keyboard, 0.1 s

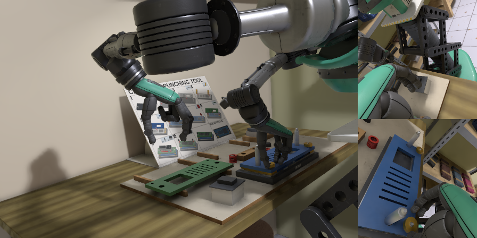R 233 310 904, -1 100 0, 87 0 49, 30, tips 10 23 125, 23 67 126, 6 67 125, -10 40 66, -21 39 60. L -41 175 740, 0 100 0, -100 0 -7, 53, tips 15 -13 124, 24 -81 125, 6 -81 125, -10 -40 66, -21 -39 60. Base. Camera 1178, -2 18 98, 100 9 0

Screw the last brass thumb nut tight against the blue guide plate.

R> a6 w2 x3
